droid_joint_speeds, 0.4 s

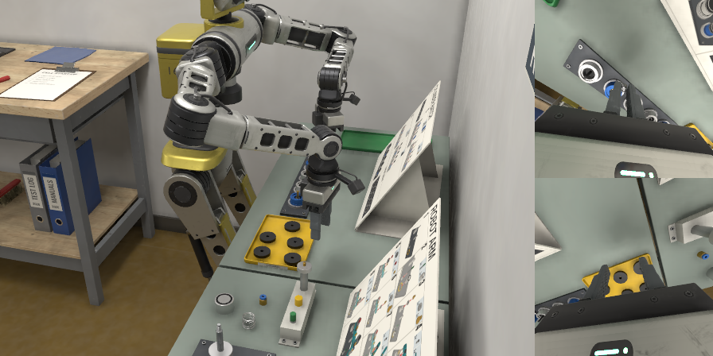R joints 103 80 -122 115 -96 72 -132, 353 -371 93, 0 0 -100, -23 -97 0, 52. L joints 73 28 -93 120 71 -88 120, 317 54 82, 0 0 -100, 46 -89 0, 11. Torso joints 435. Base. Camera 476 -1458 821, -19 85 -48, 98 21 -1

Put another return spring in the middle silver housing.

[0.00, 0.00, 0.00, 0.00, 0.00, 0.00, 0.00, 0.53, -0.11, -0.57, -0.04, -0.10, -0.10, -0.12, 0.47, 0.92, 0.001, 0.000, 0.000, 0.000]
